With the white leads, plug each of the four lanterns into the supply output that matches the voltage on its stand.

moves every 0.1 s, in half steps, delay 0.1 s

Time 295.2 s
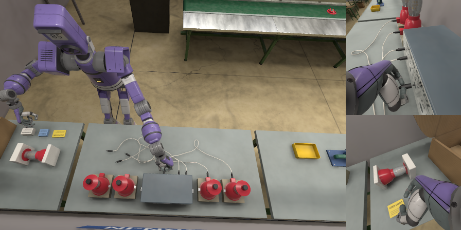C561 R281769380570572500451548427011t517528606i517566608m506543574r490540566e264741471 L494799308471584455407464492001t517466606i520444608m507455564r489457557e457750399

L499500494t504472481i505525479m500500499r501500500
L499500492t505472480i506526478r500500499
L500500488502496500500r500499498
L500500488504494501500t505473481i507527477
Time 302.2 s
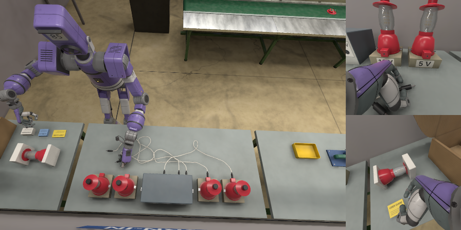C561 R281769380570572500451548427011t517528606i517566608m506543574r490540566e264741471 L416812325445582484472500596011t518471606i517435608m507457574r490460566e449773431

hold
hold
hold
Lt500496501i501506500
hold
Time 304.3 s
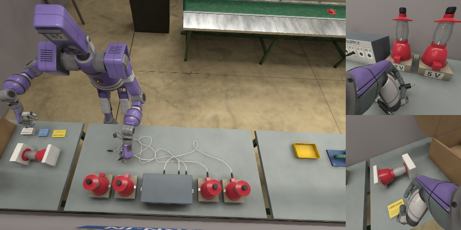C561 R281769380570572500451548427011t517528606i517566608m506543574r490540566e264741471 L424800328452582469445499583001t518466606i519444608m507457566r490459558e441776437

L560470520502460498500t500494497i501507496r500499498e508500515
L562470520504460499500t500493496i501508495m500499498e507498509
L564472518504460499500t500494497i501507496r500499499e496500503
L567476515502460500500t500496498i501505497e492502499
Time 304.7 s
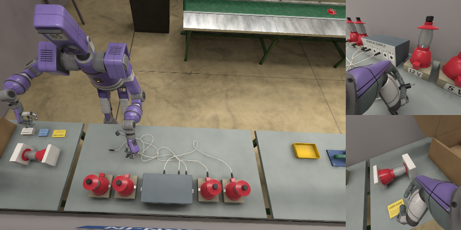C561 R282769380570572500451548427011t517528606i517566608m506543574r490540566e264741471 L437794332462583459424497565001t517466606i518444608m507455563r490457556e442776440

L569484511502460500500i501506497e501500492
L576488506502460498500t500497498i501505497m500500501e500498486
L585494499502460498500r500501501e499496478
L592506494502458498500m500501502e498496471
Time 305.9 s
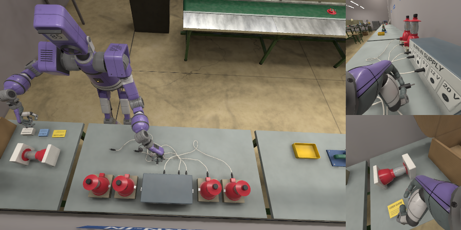C561 R281769380570572500450548427011t517528606i517566608m506543574r490540566e264741471 L483799321497585447400496499001t517466606i518444608m507455563r490457556e442770418

L499500496t500494497i501508496
Lt500496498i501505497
Lt500497498m500501501
L499500494502500500500r500501501
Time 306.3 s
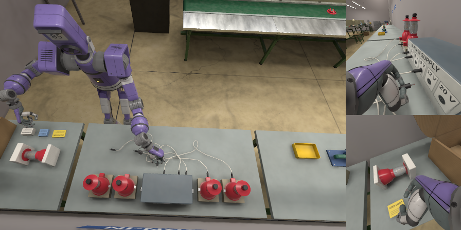C561 R281769380570572500451548427011t517528606i517566608m506543574r490540566e264741471 L483799319498585447400497499001t517466606i519444609m507455563r490457556e442770417

L500500486502502500500m500501502
L499500474504502501500
L498500466504502499500
L499498464502502498500
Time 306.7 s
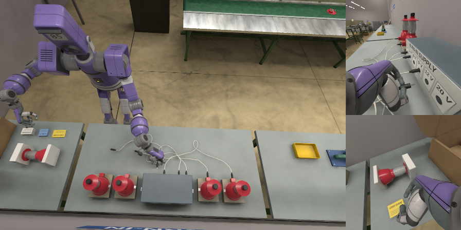C561 R281769380570572500451548427011t517528606i517566608m506543574r490540566e264741471 L483799316497586449400496500001t517466606i519444609m507456565r490458557e442768412

L500500470502502500500
L501500478
L500500484
L500500488
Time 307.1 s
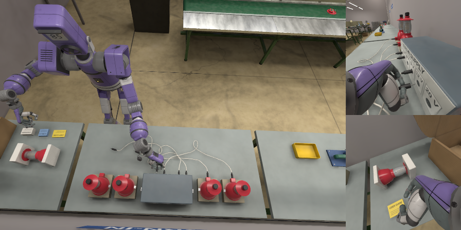C561 R281769380570572500451548427011t517528606i517566608m506543574r490540566e264741471 L483799310497587450400497501001t517466606i519444609m507456565r490458557e442765407

L500500488
L499500490
L499498490
L499500494
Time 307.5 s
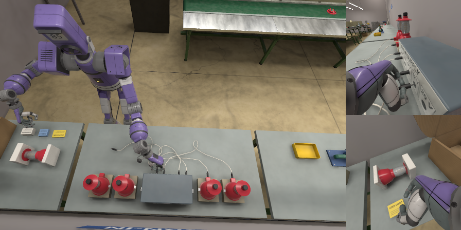C561 R281769380570572500451548427011t517528606i517566608m506543574r490540566e264741471 L483799308497587450400497501001t517466606i519444609m507456565r490458557e441763405

Lr500500501
Lt501496498i501506496
Lt501495498i501507496m500499499r500499499
Li501508496
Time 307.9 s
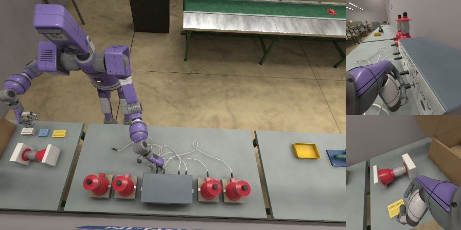C561 R282769380570572500451548427011t517528606i517566608m506543574r490540566e264741471 L483799307497587450400497501001t517466606i519444608m507456565r490458558e441763405

Lt502488493i503514491r500500499
L499500496t503478487i505521484m500500501r500501501
L499500494t505473481i507526478r500500501
L497500492i507526477m500500499r500499500
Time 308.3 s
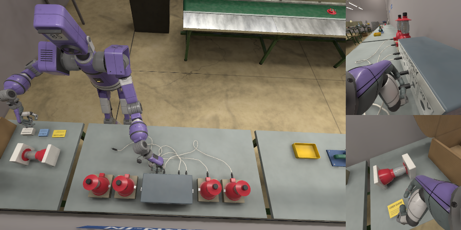C561 R281769380570572500451548427011t517528606i517566608m506543574r490540566e264741471 L482799307497587450400497501001t517466606i519444608m507455564r490458557e441763405

L498500488500498500500t505472480i507527477r500499499
L498498486500494500500i507527476
L498498486500492500500r500500499
L498498486498492500500
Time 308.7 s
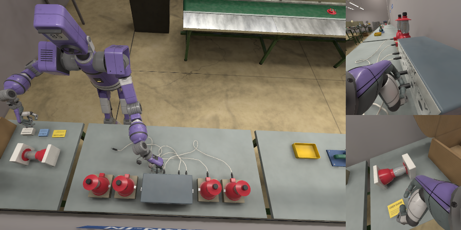C561 R281769380570572500451548427011t517528606i517566608m506543574r490540566e264741471 L482799306498587451400497498000t516465606i518444609m507455563r490457556e440762403

L498496484498492500500
L497496479498492500500
L497496477500494500500
L497494477500494500500
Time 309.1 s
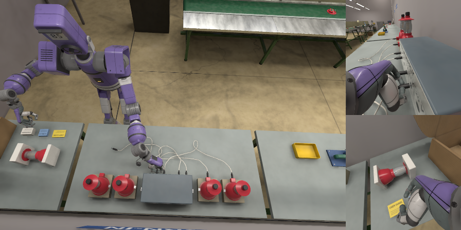C561 R282769380570572500451548427011t517528606i517566608m506543574r490540566e264741471 L482800305501587451400497492000t514464605i518443609m507455563r490457556e439760400

L497496479500494500500
L497496479498496500500
hold
hold
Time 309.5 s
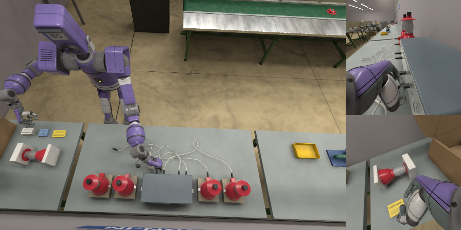C561 R281769380570572500451548427011t517528606i517566608m506543574r490540566e264741471 L482799304503587451401497489000t513463605i518443609m507455563r490457556e439758398

hold
L501498490498508500500
L502498496498516500500
L504498502498518500500e519514523
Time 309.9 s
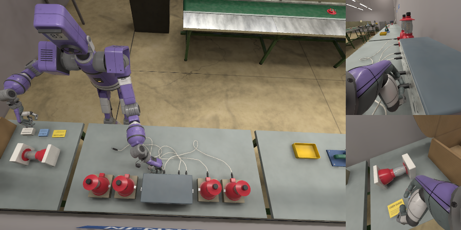C561 R281769380570572500451548427011t517528606i517566608m506543574r490540566e264741471 L482799304501587450400497494000t514463605i518443609m507455563r490457556e439760400

L503498504500514500500
L502498500500506500500
L501498496
L501498494
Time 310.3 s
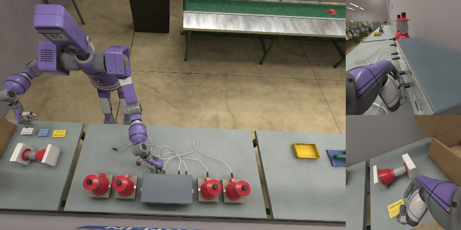C561 R281769380570572500450548427011t517528606i517566608m506543574r490540566e264741471 L482799304498587450400497499000t515464606i518443609m507455563r490457556e441761402

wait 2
L502496496t504479486i505522484
L502494500t502492496i502509496
L503480506t500501500i500499500
L502466516500502500500t500501500
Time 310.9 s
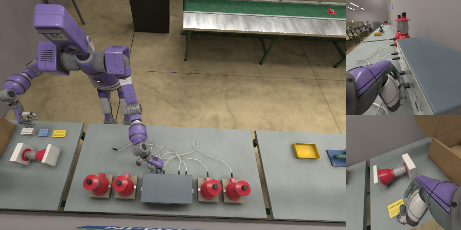C561 R282769380570572500451548428011t517528606i517566608m506543574r490540566e264741471 L482798305498587450400497499001t515465607i519443610m507455563r490457556e442761402

L503460527498512500500t500502499i499498499
L504466535500524500500t501505500i499494500m500501503r500501503
L506474535500534500500t501508502i499491499m500500506r500501505
L504480529498538502500t501505501i499493499m500500506r500501505
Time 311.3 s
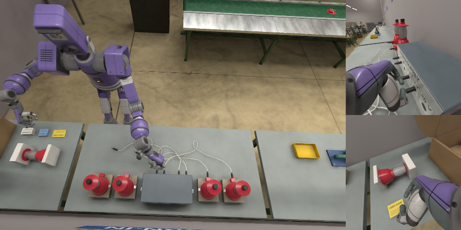C561 R282769380570572500451548427011t517528606i517566608m506543574r490540566e264741471 L483790311489586451401497517010t516471607i517436608m507456567r490458560e445765410

L505486527498538502500t502503500i500497499m499500506r500501505
L503488525498538500500t501500499m499501505r500501505
L501490524498538500500m500501504r500502504
L499492524498540502500m500500502
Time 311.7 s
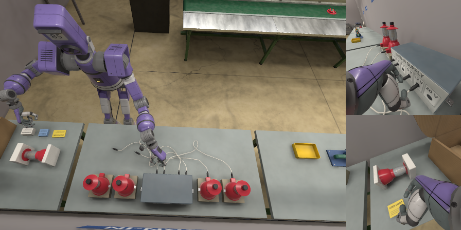C561 R281769380570572500451548427011t517528606i517566608m506543574r490540566e264741471 L482788316478586454408498540011t517472606i518434608m506456573r490459565e453767419

L497494522498538502500m500500501
L493496519498538500500m500500501
L490498517498538500500
L488500517498538502500
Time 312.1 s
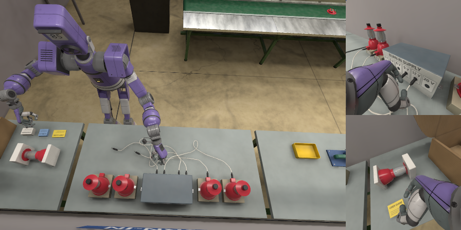C561 R281769380570572500451548427011t517528606i517566608m506543574r490540566e264741471 L481787320466585460422498563011t517471606i518434608m506457574r490460566e461766426

L486504514500538502500
L482506512500538502500
L478510511500540502500
L478510511498538502500
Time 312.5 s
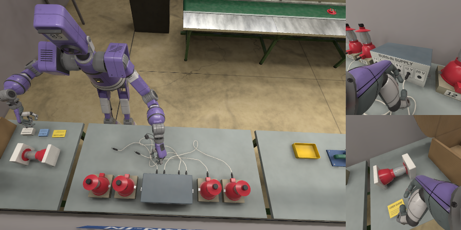C561 R281769380570572500451548427011t517528606i517566608m506543574r490540566e264741471 L477789324456585471442498582011t517471606i518434608m506457574r490460566e468763429

L478508511498538502500
L476510511498538502500
L477510509500538502500
L477510509500538502500
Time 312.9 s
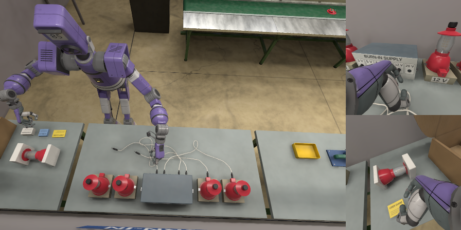C561 R281769380570572500451548427011t517528606i517566608m506543574r490540566e264741471 L472790326449584483466499594011t517471606i518434608m506457574r490460566e471760429

L479508509500538502500
L478510511498538502500
L476508511498538502500
L474510511500538502500
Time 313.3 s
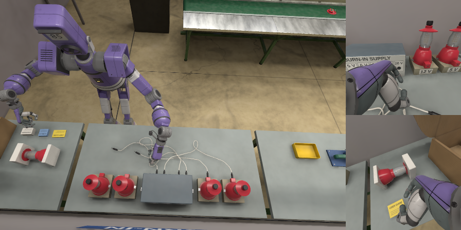C561 R282769380570572500451548427011t517528606i517566608m506543574r490540566e264741471 L467792329445583497493499600011t517471606i518434608m506457574r490460566e472758426

L477508509500538502500
L475510509500538502500
L475512509500538502500
L472516511500538502500
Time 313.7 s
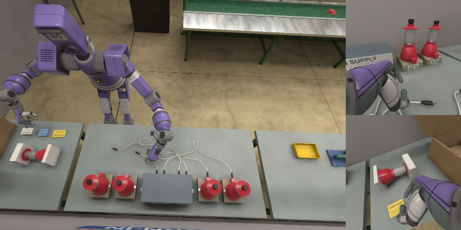C561 R282769380570572500451548427011t517528606i517566608m506543574r490540566e264741471 L462794331445583511520500598011t517471606i518434608m506457574r490460566e472755419

L470524512500538502500
L470532514500534502500
L472534511500526502500
L481530508502516500500
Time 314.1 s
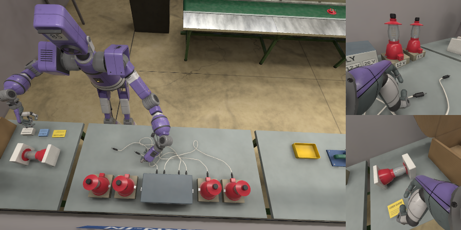C561 R281769380570572500451548427011t517528606i517566608m506543574r490540566e264741471 L456800334448582524542501591011t517471606i518434608m506457574r490460566e469753412

L489518505502508500500
hold
hold
hold
L491508505
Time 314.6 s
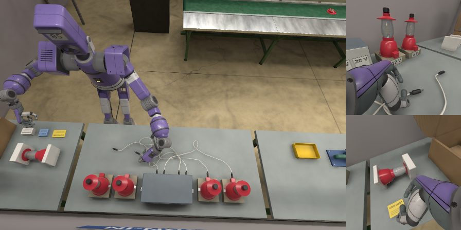C561 R281769380570572500451548427011t517528606i517566608m506543574r490540566e264741471 L455803335448582526546500589011t517471606i518434608m506457574r490460566e468753410

L483516510
L472526516
L468530516498502500500
L468534516
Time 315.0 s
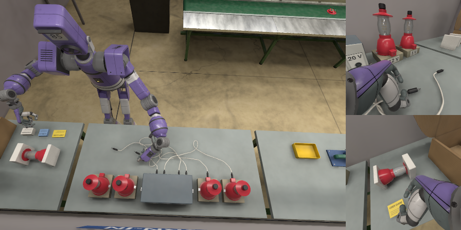C561 R281769380570572500451548427011t517528606i517566608m506543574r490540566e264741471 L449808338449582526546500589011t517471606i518434608m506457574r490460566e466757414

L476528511
L485524508
L491518505
L496512503
